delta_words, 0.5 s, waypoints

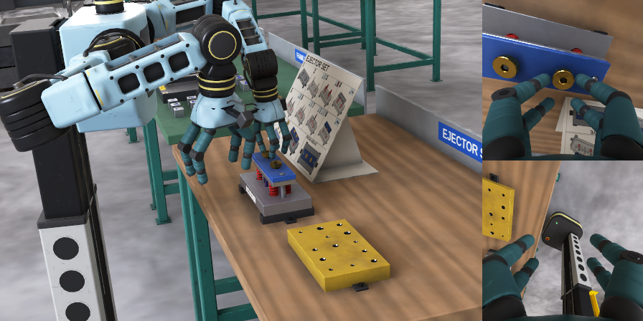R -72 404 1107, -8 99 12, -81 0 -58, 70, tips 19 -44 131, 19 43 131, -19 43 131, -19 -43 131. L 36 572 1660, 7 100 4, -44 -1 90, 31, tips 19 24 131, 19 -23 130, -19 -19 130, -19 19 130. Base. Camera 1521, -3 34 94, 100 8 0

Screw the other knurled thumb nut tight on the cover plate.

R right 1 away 1 open 1t500500500i500500500m500500500r500499500 L left 6 away 8 ccw 32 close 1t500500500i500501500m500496502r500503501 B500500500
